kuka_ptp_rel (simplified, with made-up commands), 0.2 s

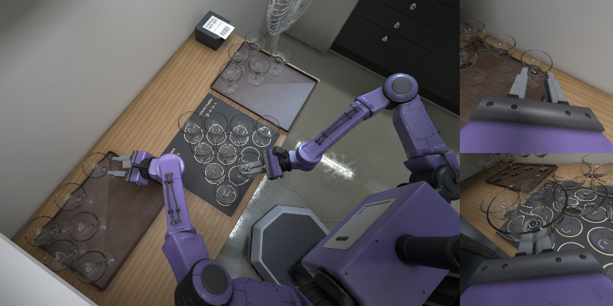R joints 96 32 69 122 5 36 73, 454 105 78, 47 77 -42, 85 -52 0, 10. L joints 124 35 29 83 31 66 93, 712 435 131, 67 61 -42, 67 -74 0, 36. Torso joints 699. Base. Camera 353 324 910, 21 -24 -95, -63 -77 6

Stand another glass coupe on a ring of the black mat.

R: PTP_REL {A1 -2.49, A2 -1.50, A3 0.17, A4 -2.26, A5 -2.03, A6 -0.15, A7 0.34}
R: GRIP(0.0)
L: PTP_REL {A1 -6.34, A2 -0.89, A3 0.78, A4 -4.90, A5 -1.97, A6 -2.62, A7 3.48}
